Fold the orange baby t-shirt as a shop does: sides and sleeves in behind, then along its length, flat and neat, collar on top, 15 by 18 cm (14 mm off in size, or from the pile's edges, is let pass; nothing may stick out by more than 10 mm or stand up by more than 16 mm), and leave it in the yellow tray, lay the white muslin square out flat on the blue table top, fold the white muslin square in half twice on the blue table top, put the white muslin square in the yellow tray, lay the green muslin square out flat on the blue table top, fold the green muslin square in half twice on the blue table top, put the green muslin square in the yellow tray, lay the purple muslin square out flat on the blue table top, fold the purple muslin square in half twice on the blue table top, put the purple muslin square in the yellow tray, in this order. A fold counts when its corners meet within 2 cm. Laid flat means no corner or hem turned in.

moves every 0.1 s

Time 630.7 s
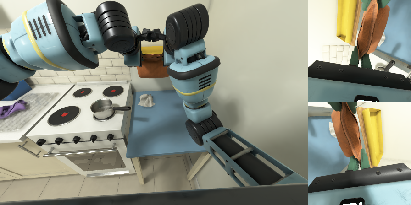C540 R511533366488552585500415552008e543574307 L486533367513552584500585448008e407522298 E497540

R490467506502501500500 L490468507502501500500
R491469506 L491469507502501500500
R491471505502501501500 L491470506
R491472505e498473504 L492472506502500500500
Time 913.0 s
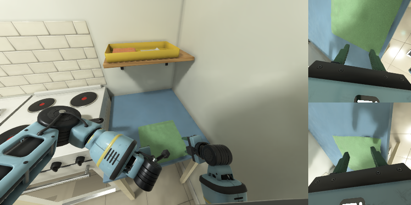C540 R543637323476577559519563425060e556630222 L489637310489580559519560423056e428564300 E497540

R508510479505499502500 L504509478506500502500e519514498
R508509481504500501505 L504509480506500501504e518515497
R507510482503500501500 L503509482505500501500
R506510484503500501503 L502508484504499501500
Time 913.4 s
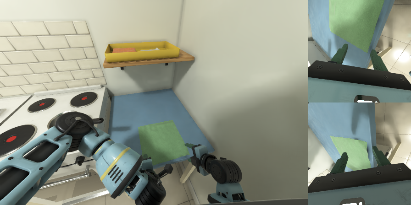C540 R547641314473572563518568429073e559628208 L491641300487573567518568429064e435570299 E497540

R506508487503500501500 L502507486504500501500
R505507490502500501500 L502506489503500501500
R502504494501500500500 L501504494
L500502499501500501503
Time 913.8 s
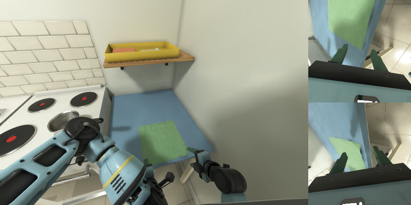C540 R548644310473571565517570431073e560627200 L491643297486571569518570431064e439575298 E497540

R500500500 L500501500
L500500500500500500500
hold
L500500500
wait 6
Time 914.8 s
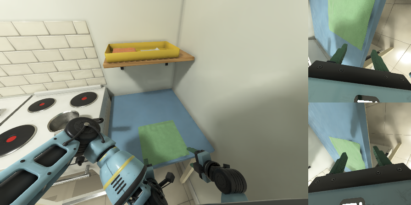C540 R548644310473571565518570431073e560627200 L491643297486571569517571432067e440575297 E497540

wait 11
R499504501 L499504501
R499509503 L498509502500500500497
R499514503 L498514503
R499516503501500500500 L498516503
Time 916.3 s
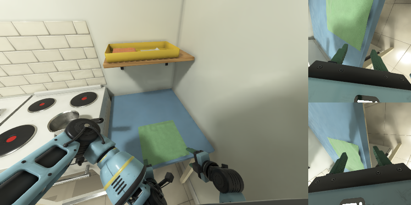C540 R548647311473571565518570431073e560627200 L491646297486571569517571432064e439577297 E497540

R499517503502500501500 L499517503501500500500
R499517503503500501500 L499516502502500501500e506507497
R500515502503500501500 L499514502503500501500
R500511501503500501500 L500510502504500500500
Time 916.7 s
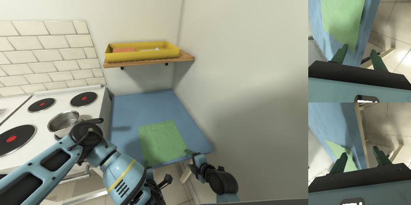C540 R548654313472568568517573434073e561626198 L490653299485568571517573434064e441580295 E497540

L500506500
L500502500
R500501499500500500497
R500501500500500500497
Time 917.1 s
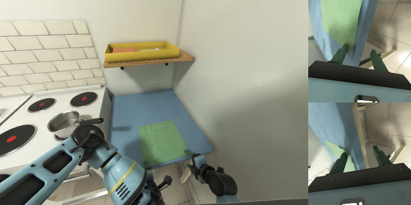C540 R548655313471566569516575435073e561626197 L490655299485567573517574435065e442581295 E497540

hold
hold
hold
R500501499500500500497 L500500499500500501497
R500500498500500500490 L500499499501500501491
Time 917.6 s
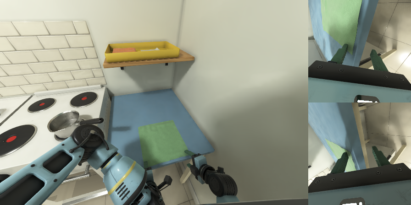C540 R548655313471566570516575436068e561626197 L490655299485567573517574435065e442581295 E497540

R501500497500500500500 L501499498502500500500
R501501496501500500490 L501500497502500500492
R501500496 L501498497502500501500
R501501495501500500489 L501499496501500501490
